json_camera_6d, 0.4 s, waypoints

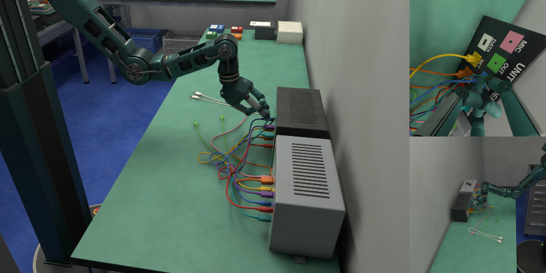R 182 -63 1047, 73 63 26, 66 -55 -52, 14, tips 0 30 105, 8 4 153, -7 4 153. Base. Camera 1488, -1 -83 -56
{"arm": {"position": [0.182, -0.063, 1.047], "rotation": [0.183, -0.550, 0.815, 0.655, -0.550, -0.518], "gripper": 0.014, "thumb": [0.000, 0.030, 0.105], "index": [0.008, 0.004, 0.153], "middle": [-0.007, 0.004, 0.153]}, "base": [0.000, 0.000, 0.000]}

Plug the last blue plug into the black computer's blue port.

{"arm": {"position": [0.173, -0.060, 1.051], "rotation": [0.184, -0.549, 0.815, 0.661, -0.545, -0.516], "gripper": 0.000, "thumb": [0.000, 0.030, 0.106], "index": [-0.002, -0.003, 0.147], "middle": [0.004, -0.002, 0.146]}, "base": [0.000, 0.000, 0.000]}
